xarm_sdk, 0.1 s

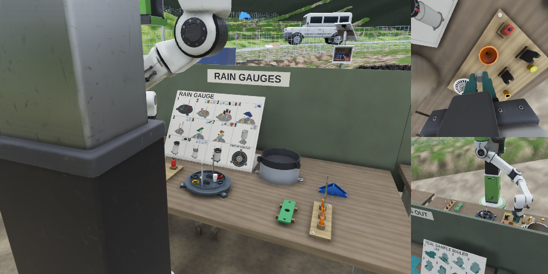R 667 397 88, 0 0 -100, -73 -68 0, 17. Base. Camera -340 -272 548, 88 35 -33, 36 -93 0
arm.set_servo_cartesian([666.6, 397.0, 88.3, -179.9, 0.2, -47.1])
arm.set_gripper_position(150)
base.move(0.0, 0.0, 0.0)

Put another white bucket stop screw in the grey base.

arm.set_servo_cartesian([660.2, 370.3, 88.6, -180.2, 0.2, -32.7])
arm.set_gripper_position(105)
